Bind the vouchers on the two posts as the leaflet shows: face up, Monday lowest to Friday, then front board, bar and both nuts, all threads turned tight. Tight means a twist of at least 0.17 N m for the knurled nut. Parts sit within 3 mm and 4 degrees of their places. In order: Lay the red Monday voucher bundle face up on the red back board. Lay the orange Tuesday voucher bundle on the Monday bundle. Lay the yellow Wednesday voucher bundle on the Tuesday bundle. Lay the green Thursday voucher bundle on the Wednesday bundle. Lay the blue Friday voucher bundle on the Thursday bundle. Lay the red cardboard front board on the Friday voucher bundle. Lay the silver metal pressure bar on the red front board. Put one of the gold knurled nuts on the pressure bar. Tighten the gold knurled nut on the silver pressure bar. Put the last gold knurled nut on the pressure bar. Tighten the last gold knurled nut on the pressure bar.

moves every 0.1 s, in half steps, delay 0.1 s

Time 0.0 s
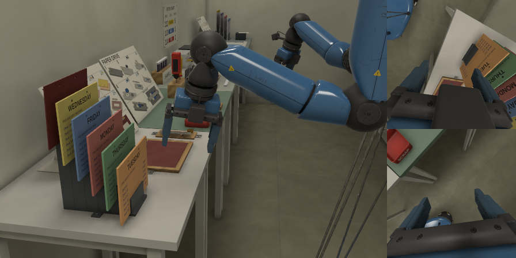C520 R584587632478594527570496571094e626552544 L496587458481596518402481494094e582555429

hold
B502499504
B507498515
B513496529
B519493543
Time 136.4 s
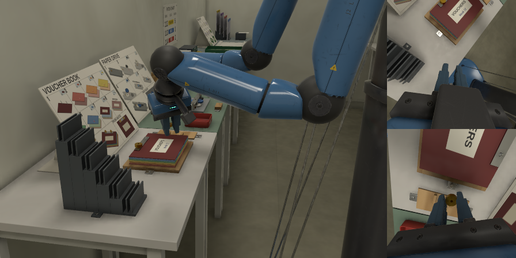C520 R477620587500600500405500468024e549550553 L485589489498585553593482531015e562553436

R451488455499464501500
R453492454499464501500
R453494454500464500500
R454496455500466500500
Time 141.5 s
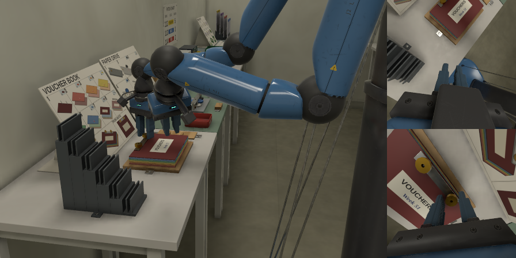C520 R459622566500600500413500549032e535545549 L485589489498585553593482531015e562553436

R500498500500390500500
R500500500500390500500
R500500500500390500500
R503500500500390500500
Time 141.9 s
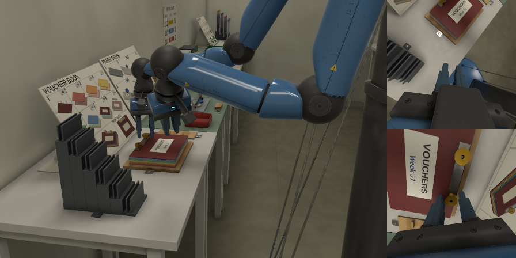C520 R459622566500600500405500468032e535545549 L485589489498585553593482531015e562553436

R503498500500390500500
R500498500501392499500
R500500500501390499500
R500500500499390499500
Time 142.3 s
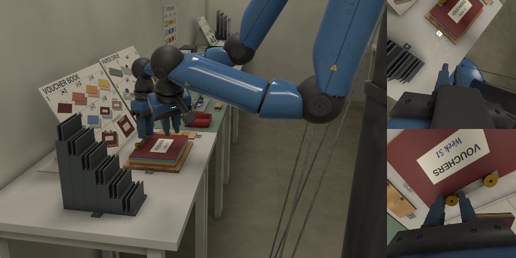C520 R459622566500600501460501408032e535545548 L485589489498585553593482531015e562553436

R500500500499390499500
R500498500500390500500
R500498500500390500500
R500498500500392500500
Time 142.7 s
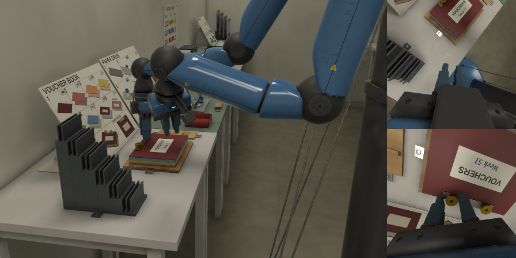C520 R459622566500600500541500409032e535545549 L485589489498585553593482531015e562553436

R500500500500392500500
R501500499500390500500
R500500500500390500500
R500500500500390500500
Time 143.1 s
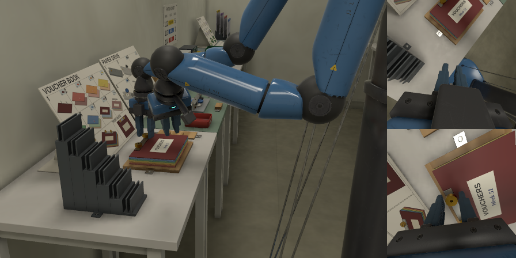C520 R459622566500600500595500469032e535545549 L485589489498585553593482531015e562553436

R500498500500390500500
R500498500500390500500
R500500500500390500500
R500500500500390500500
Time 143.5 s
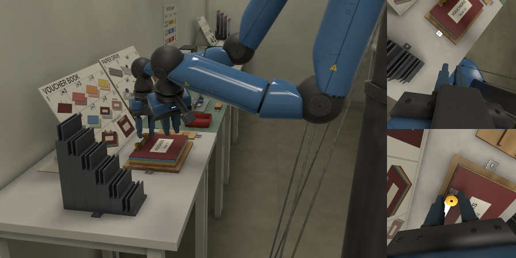C520 R459622566500600500587500550032e535545549 L485589489498585553593482531015e562553436

R500498500500398500484
R500498500500434500500
R501500499500478500500
R501500499500536500500
